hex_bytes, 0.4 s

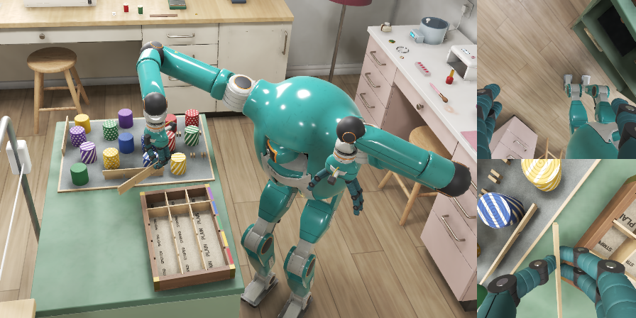R -209 1113 1336, -3 100 2, 78 3 -63, 0, tips 0 -6 144, 12 8 146, -12 8 146. L 328 995 1076, 0 100 1, -83 -1 55, 126, tips 0 75 145, 12 -74 147, -12 -74 147. Base. Camera 1242, 4 63 78, 100 -6 0

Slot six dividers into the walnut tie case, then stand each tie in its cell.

6D096B7F87D47DA468FFF800800800800800800800800800800800800800800800000800800800800800800800800800800800800
